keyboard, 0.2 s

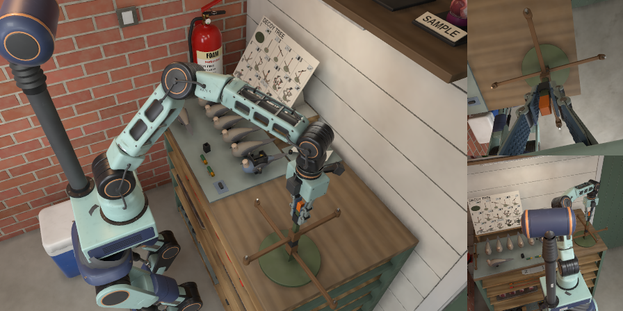R 181 851 601, 0 100 1, 49 0 -87, 21. Base. Camera 1092, 0 72 70, 100 0 0

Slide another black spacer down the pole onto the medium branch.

> a1 f29 x21
